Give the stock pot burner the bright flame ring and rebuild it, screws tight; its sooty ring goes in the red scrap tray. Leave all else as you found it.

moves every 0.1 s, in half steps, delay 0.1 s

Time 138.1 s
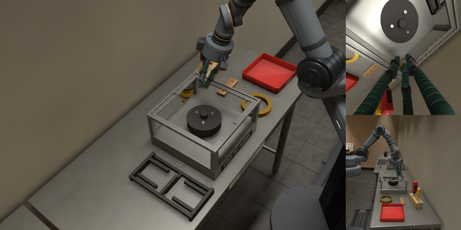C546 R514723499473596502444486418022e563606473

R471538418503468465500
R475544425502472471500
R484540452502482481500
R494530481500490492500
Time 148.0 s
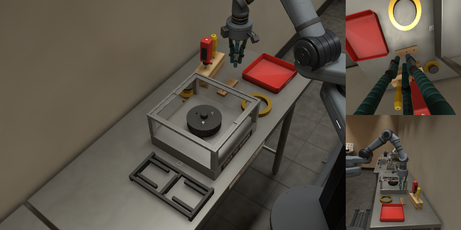C546 R551732543499600501480500402022e570614509

R448466384498510498500
R446478380498510498500
R446482380498508500500
R443484379498508500500
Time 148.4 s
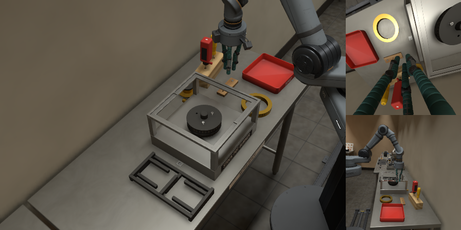C546 R540723519500600501473501404022e566605489

R444488381498508500500
R446504382498506500500
R448522390498506500500
R459546414
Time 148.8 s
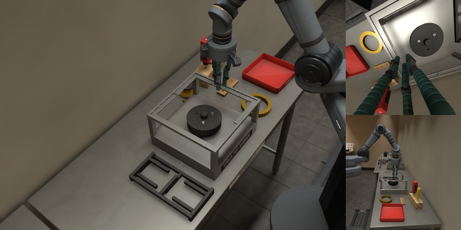C546 R529722494500600501468500405022e561603471

R473562444498504500500
R486554472
R496536491
R500520500
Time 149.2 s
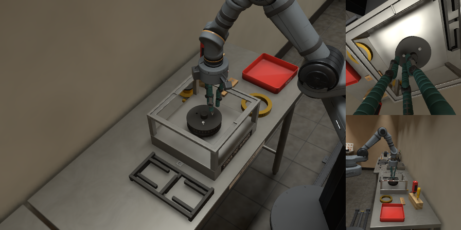C546 R522732480501600500465500406022e551609465

R500510500
hold
R500502502
hold
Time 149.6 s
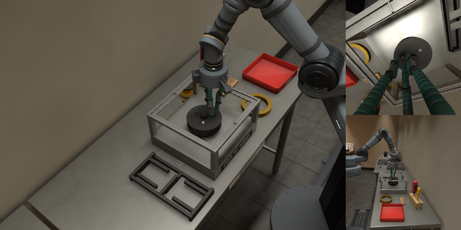C546 R522735480500600500465500406022e550611466

hold
hold
R502510500
R502520500502500500495
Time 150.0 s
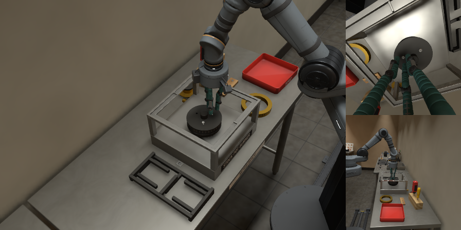C546 R522735480500600500465500406022e550611466

R502524500
R500520500
R500512500
hold
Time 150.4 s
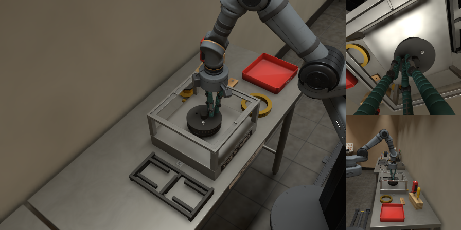C546 R523740480500600500465500406017e547614467

hold
R500500500500500500483
hold
hold
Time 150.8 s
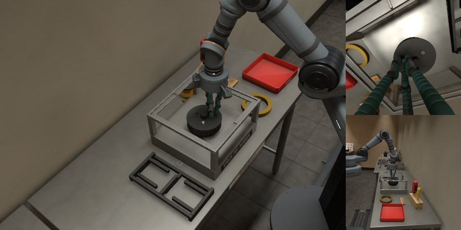C546 R523740480500600500465500406013e547614467

hold
hold
hold
R500500502500498500500
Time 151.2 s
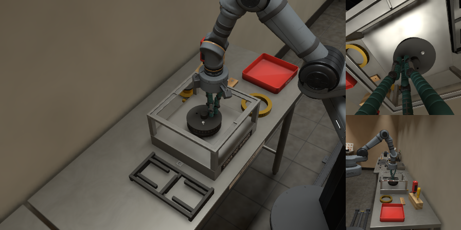C546 R522740480500600500465500406010e547614467

R500500502500484500500
R500498502500470500500
R500498502500462500500
R500498502500460500500
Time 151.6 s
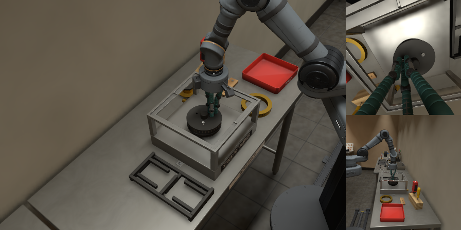C546 R522740480500600500479500402010e547614467

R500498502500460500500
R500498500500462500500
R500496500500468500500
R500492502500476500500
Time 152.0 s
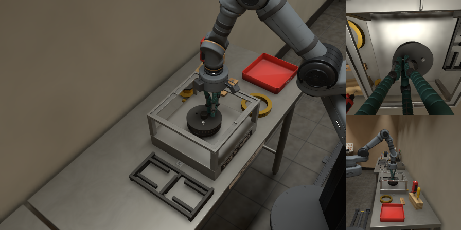C546 R522740480500600500508500400010e547613468

R502486500500486500500
R502482498
R500486498
hold
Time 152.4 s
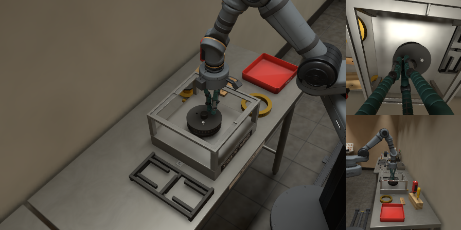C546 R523737480500600500516500401010e548611468

hold
hold
R500474502
R504446509500502500500
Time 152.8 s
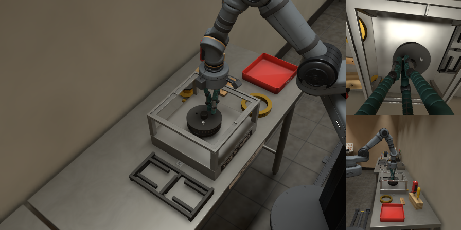C546 R523736480500600500516500401010e549611467

R517426535500506500500
R529424566500508500500
R542446598500510498500
R550474620500512498500
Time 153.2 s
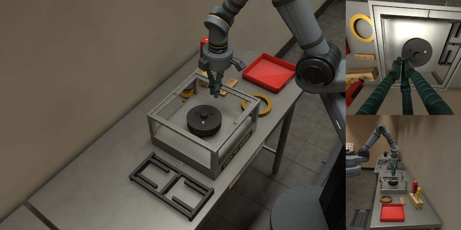C546 R526721490499600500512500401010e559603468

R554498630500514498500
R554512630500514500500
R552522628502514500500
R549530625502514500500
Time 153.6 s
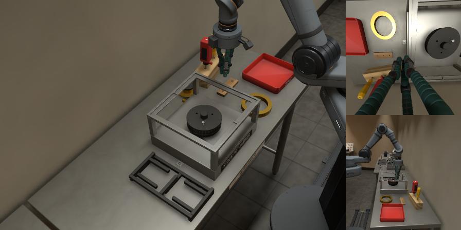C546 R538721517500600499502499400010e565603485

R543550616502516500500
R535574605502516500500e500560590
R521600584502514502500e489578586
R506616560502510502500e480588575
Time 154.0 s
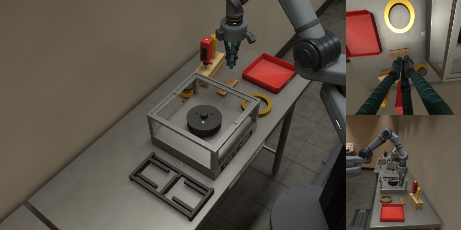C546 R546734540500600499491499400010e567613506

R493618536504508501500
R489608518504508501500
R489576506
R492546502
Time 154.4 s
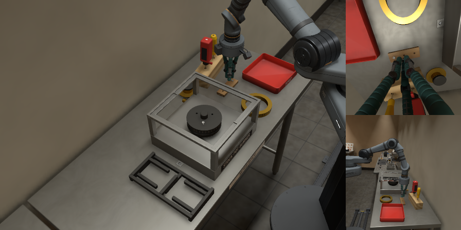C546 R546758547500600499485499401010e562632520

R496524499
R497512496
R498504498
R500502498
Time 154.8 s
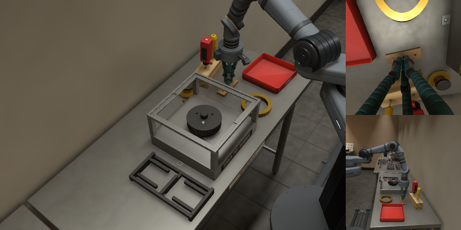C546 R545762547499600500485500401010e561637521

hold
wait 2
R500506500
R498514500498500498500
R498516500
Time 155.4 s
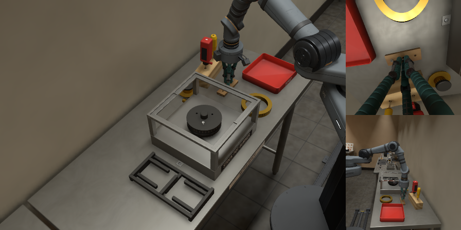C546 R545763547500600500485500401010e561638522

R498514502500500500500
R500512500
R500510500
hold
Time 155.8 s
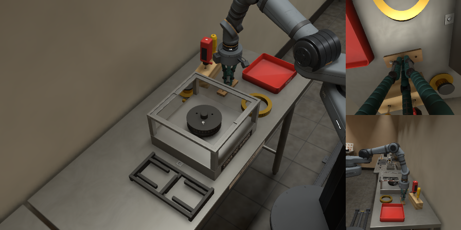C546 R545766547500600500485500401010e560641523

R500502500
hold
hold
R500500500500500500510
R500500500500500500508
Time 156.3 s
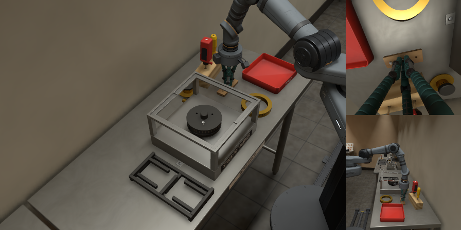C546 R545767547500600500485500401010e560641523

hold
hold
R500496500
R504474497
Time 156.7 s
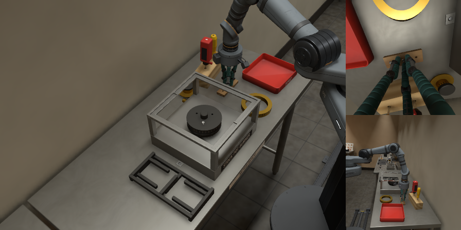C546 R545767547500600500485500401018e560641523

R507446495500502500504
R510410490
R511382482500504500500
R504372467500506498500
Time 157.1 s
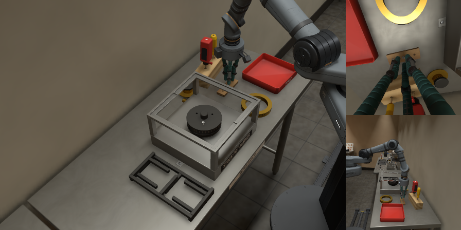C546 R546756546500600500484500401021e562632519

R493378446498506498500
R478398421498506498500
R464422399498508498500
R451448385498510498500
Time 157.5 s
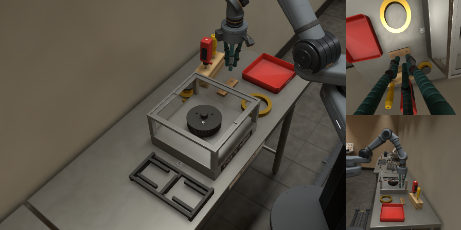C546 R545730536499600500480500402022e567612503

R443470379498508498500
R441482375498508498500
R439486376500508500500
R439488376500508500500
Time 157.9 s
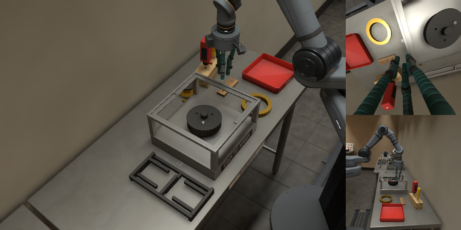C546 R533722511500600500473500404022e562605483

R439490378498508500500
R439504378498508500500
R444522383498506500500
R455548405498504500500
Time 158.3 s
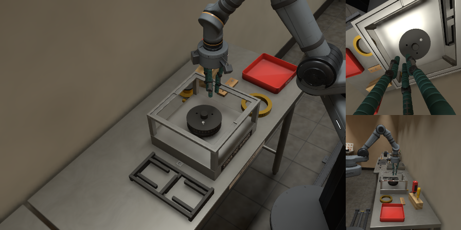C546 R520721484500600500467501405022e556605464

R466566433498504502500
R481560467
R494540489
R500522500
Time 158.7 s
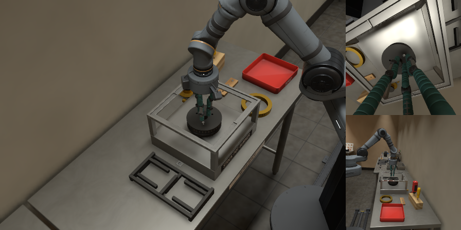C546 R513732469501600500465501406022e547612457

R500512502
hold
R500502502
hold
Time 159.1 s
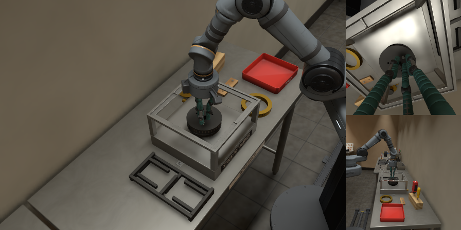C546 R513736469500600500465500406022e545613457

hold
hold
R502508500
R502518498500500498495
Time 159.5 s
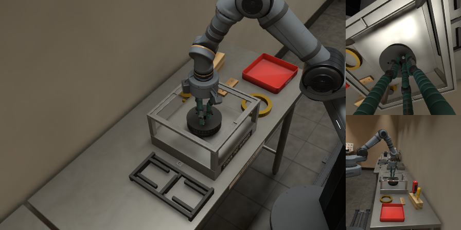C546 R513736469500600500465500406022e545613457

R502522498
R500520500
R500512500
hold
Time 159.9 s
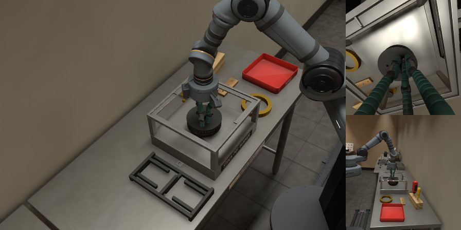C546 R513740469501600500465500406017e543616458

hold
R500500500500500500483
hold
hold
hold
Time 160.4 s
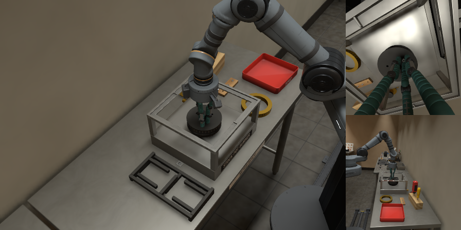C546 R513740469501600500465500406011e543616458

hold
hold
R500500500500498500500
R500500500500484500500
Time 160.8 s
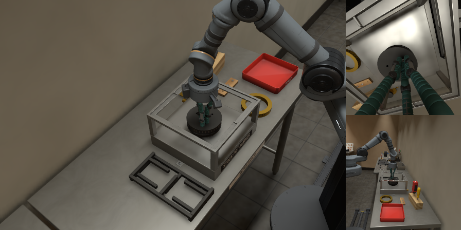C546 R513740469501600500465500406010e543616458

R500498500500468500500
R500498500500462500500
R500498500500462500500
R500498500500462500500
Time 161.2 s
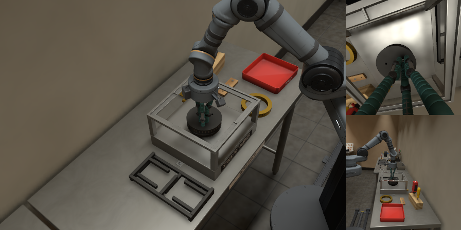C546 R513740469501600500483500401010e542616458

R500498500500462500500
R500496500500468500500
R500492500500476500500
R500486500500486500500
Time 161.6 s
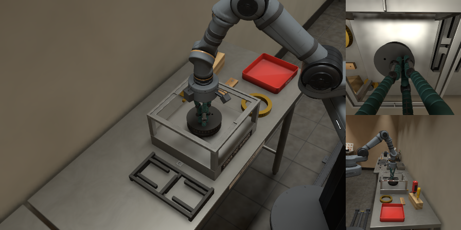C546 R513740469500600500510500401010e542615459

R500482500
R502486500
hold
hold
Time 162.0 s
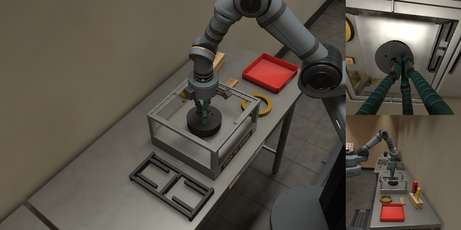C546 R513736469500600500517500401010e544613459

hold
R501478504
R504454511500502500500
R518440541500504500500
